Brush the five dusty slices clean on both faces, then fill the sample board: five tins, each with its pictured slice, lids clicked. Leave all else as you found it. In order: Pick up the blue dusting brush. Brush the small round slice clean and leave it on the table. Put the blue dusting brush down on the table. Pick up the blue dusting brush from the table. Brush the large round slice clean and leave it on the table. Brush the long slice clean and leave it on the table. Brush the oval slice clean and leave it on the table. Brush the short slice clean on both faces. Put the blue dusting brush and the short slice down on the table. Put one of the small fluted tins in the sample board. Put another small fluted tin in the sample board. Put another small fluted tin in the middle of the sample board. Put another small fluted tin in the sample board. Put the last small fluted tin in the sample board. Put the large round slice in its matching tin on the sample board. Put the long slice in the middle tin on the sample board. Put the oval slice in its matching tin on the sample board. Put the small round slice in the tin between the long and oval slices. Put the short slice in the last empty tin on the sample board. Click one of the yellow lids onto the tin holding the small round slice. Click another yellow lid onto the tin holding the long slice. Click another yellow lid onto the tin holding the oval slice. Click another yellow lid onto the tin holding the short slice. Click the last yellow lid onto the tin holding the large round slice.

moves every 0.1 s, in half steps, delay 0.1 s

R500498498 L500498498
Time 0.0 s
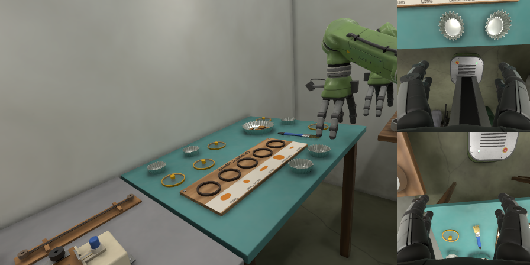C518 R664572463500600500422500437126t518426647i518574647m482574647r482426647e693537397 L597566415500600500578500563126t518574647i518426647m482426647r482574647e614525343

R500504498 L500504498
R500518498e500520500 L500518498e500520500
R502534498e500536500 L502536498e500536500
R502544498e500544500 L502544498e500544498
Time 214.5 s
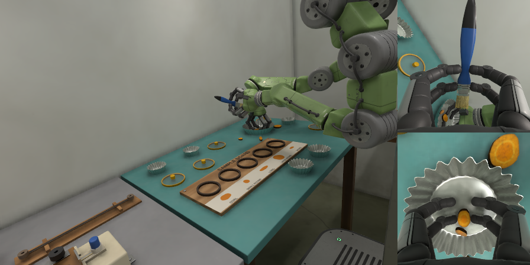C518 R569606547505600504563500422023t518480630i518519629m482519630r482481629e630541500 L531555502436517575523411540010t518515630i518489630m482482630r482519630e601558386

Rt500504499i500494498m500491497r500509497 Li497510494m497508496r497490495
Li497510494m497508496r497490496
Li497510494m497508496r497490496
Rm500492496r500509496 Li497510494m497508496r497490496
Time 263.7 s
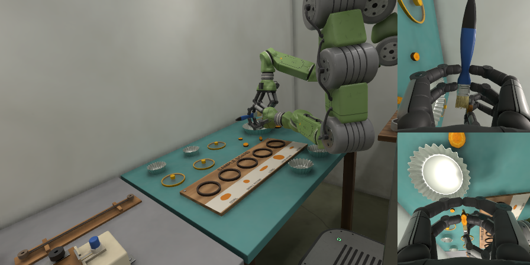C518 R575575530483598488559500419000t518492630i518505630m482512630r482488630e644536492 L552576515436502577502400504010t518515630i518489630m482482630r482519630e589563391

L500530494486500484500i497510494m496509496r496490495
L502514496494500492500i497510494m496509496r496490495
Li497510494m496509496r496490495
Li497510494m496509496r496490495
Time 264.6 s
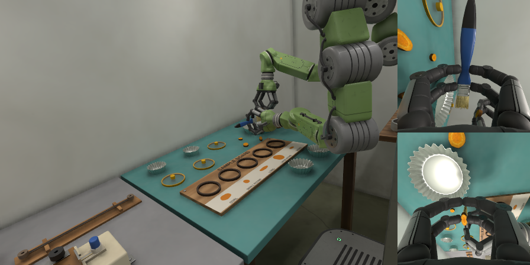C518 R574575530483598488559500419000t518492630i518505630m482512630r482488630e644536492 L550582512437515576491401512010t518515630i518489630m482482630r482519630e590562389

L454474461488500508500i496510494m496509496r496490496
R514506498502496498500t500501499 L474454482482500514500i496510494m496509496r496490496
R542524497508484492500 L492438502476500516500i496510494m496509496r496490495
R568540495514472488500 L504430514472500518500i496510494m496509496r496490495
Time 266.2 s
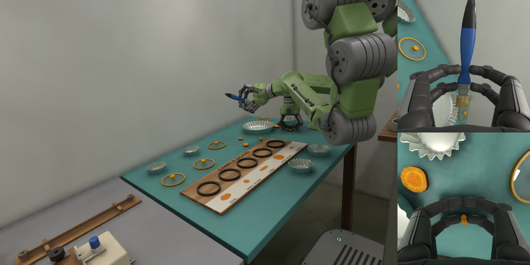C518 R605606528503600505587500451000t518492630i518505630m482512630r482488630e664545477 L543555511433528569515414549010t518515630i518489630m482482630r482519630e592558394

Li496510494m496509496r496490495
Li496510494m496509496r496490495
Rt500501499m500497499 Li496510494m496509496r496490496
Rt500497500i500504500m500500499r500500499 Li496510494m496509496r496490496
R502500500500498500500t500491501i500511500m500504500r500496500 Li496510494m496509496r496490495
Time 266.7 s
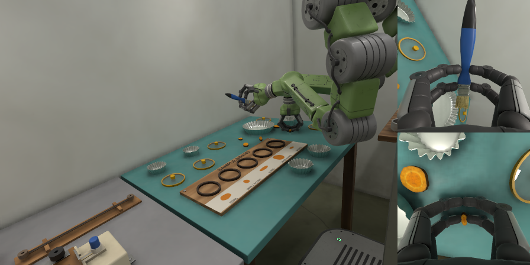C518 R605606528503600505587500451000t518492630i518505630m482512630r482488630e664545477 L543555511433528569515414549010t518515630i518489630m482482630r482519630e592558394

Rt500490500i500514500m500506500r500494500 Li496510494m496509496r496490495
Rt500493500i500510500m500506500r500494500 Li496510494m496509496r496490495
Rt500497500m500504501r500497500 Li496510494m496509496r496490495
R500498498 Li496510494m496509496r496490495
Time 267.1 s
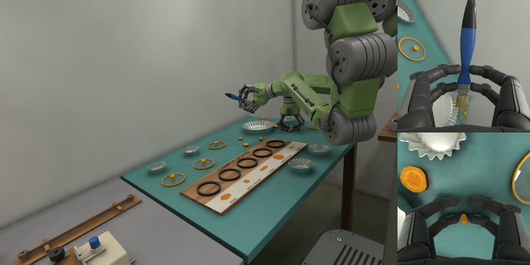C518 R606606528503600505588500452018t518482630i518517630m482517630r482483630e664545477 L543555511433528569515414549010t518515630i518489630m482482630r482519630e592558394

Li496510494m496509496r496490495
Li496510494m496509496r496490496
Re500508500 Li496510494m496509496r496490496
Re500522500 Li496510494m496509496r496490495e500504502
Li496510494m496509496r496490495
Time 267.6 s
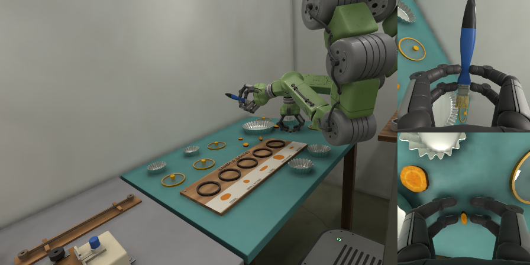C518 R605606528503600505588500452021t518481631i518518630m482519631r482482630e664546477 L543555511433528569515414549010t518515630i518489630m482482630r482519630e592559394

R500490500 Li496510494m496509496r496490495
R502460498 Li496510494m496509496r496490495
R502428500 L508504496494504500500i496510494m496509496r496490495
R504404502e490484508 L540522492472518496500i496510494m496509496r496490496
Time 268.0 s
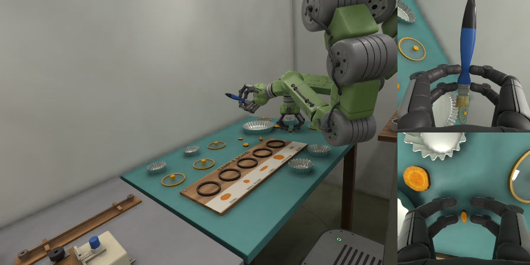C518 R605603528503600505588500452021t518481631i518518630m482519631r482482630e664547477 L543555511433528569515414549010t518515630i518489630m482482630r482519630e592559394

R510400510500504500500 L572540489452534489500i496510494m496509496r496490496
R532422540498512500500 L590548487440544487500i496510494m496509496r496490495
R555452569496520500500 L594552489438546485500i496510494m496509496r496490495
R569468585496524502500 L594552491438546485500i496510494m496509496r496490495
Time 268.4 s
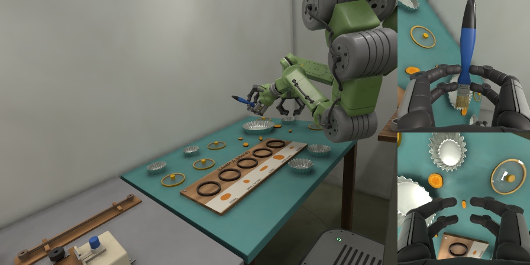C518 R608584532502600505586501449021t518481631i518518630m482519631r482482630e662542479 L556563509450551569522430568010t518515630i518489630m482482630r482519630e591555393

R573472589496526502500e488490532 L594554493436546485500i496510494m496509496r496490495e498492530
R575472585496524502500 L594554491436546485500i496510494m496509496r496490496
R579472579498524502500 L594552493436544485500i496510494m496509496r496490496
R585474569498524502500 L594552493436544485500i496510494m496509496r496490495
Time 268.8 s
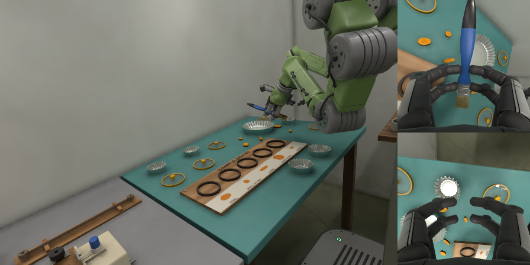C518 R623578549500600501576500435021t518481631i518518630m482519631r482482630e659538485 L575575507476582551542461582010t518515630i518489630m482482630r482519630e590552403

R591474563500522500500 L596554491436544485500i496510494m496509496r496490495
R595476555500520498500 L596552491438544485500i496510494m496509496r496490495
R601476547502520498500 L594548491446538485500i496510494m496509496r496490495
R604478539502520500500 L582544491468522490500i496510494m496509496r496490495
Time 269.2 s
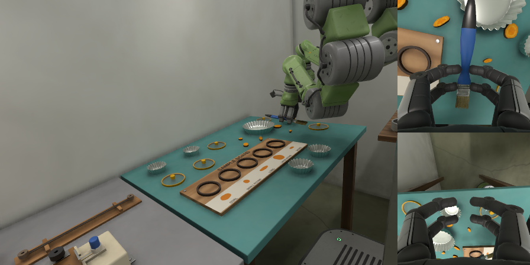C518 R642573563499600500564500423021t518481631i518518630m482519631r482482630e660534492 L596587504495599514565492576010t518515630i518489630m482482630r482519630e591546422

R608478535502518498500 L564548489i496510494m496509496r496490496
R608476533500518498500 L536560490i496510494m496509496r496490496
R608474533500518498500 L510566496i496510494m496509496r496490495
R608476535502520498500 L500554498i496510494m496509496r496490495
